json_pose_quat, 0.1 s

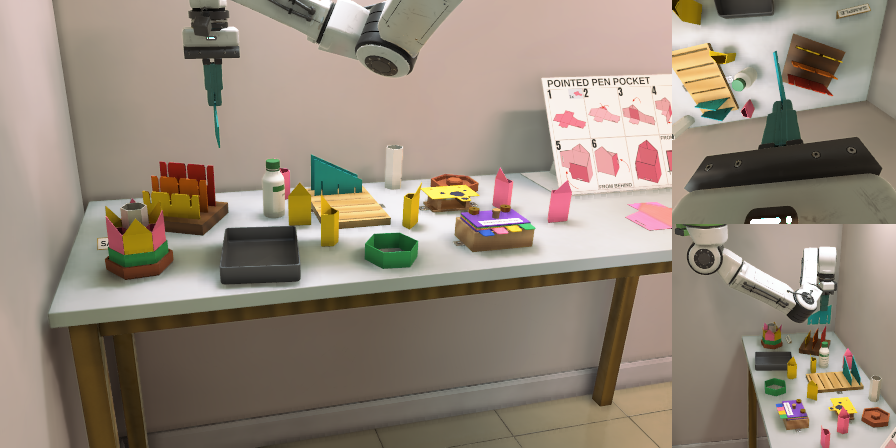R 882 -87 230, -1 0 -100, 60 80 0, 1. Base. Camera -3 646 443, 58 -72 -38, -77 -63 1
{"arm": {"position": [0.882, -0.087, 0.230], "rotation": [0.004, -0.317, -0.948, -0.001], "gripper": 0.001}, "base": [0.000, 0.000, 0.000]}

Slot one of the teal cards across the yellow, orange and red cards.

{"arm": {"position": [0.899, -0.069, 0.229], "rotation": [0.001, -0.395, -0.919, 0.002], "gripper": 0.000}}
